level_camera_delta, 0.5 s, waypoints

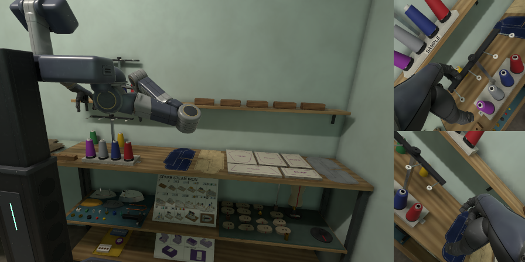R -283 219 1044, -1 100 8, -9 -8 99, 51, tips 15 2 125, 15 92 125, 6 43 74, -10 40 66, -22 39 60. L -608 198 1116, 1 100 0, -49 1 -87, 75, tips 15 -2 125, 23 -91 125, 6 -91 125, -10 -40 65, -21 -39 59. Base. Camera 522, 1 27 96, 100 -3 0

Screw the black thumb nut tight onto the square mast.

R499500500500500500499t501500500i500500500m500500500r500500500l500500500 L443510464499484500501t500500500i500500500m499500500r500500500l500500500 B500500500
